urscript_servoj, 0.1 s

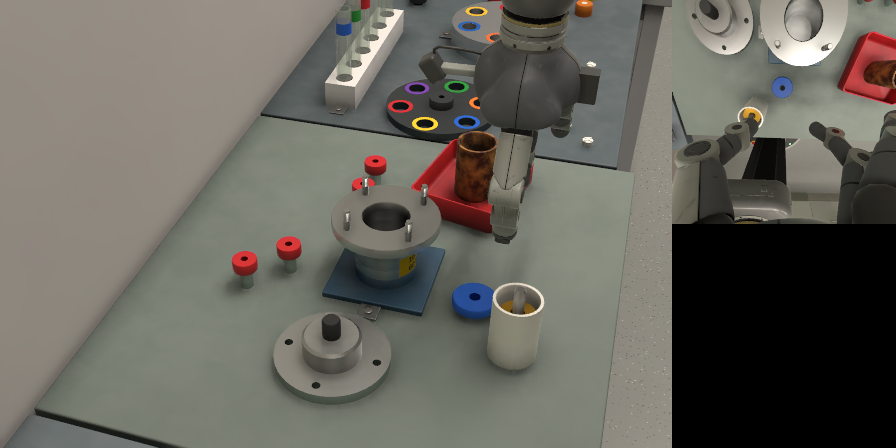R joints -14 -7 -24 129 -22 66 64, 403 -73 162, 0 -1 -100, 0 -100 1, 70, tips 0 -47 176, 30 125 157, 0 45 178, -30 124 157. Torso joints 666. Camera 325 706 711, 26 -75 -61, -95 -31 -2
servoj([-0.2396, -0.1152, -0.4180, 2.2541, -0.3839, 1.1602, 1.1166])
rq_move(139)
set_thumb([0.000, -0.047, 0.176])
set_index([0.030, 0.125, 0.157])
set_middle([0.000, 0.045, 0.178])
set_ring([-0.030, 0.124, 0.157])
set_torso([0.666])

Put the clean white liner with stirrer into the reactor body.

servoj([-0.2773, -0.1559, -0.3443, 2.3118, -0.3789, 1.1485, 1.2320])
rq_move(138)
set_thumb([0.000, -0.048, 0.176])
set_middle([0.000, 0.046, 0.178])
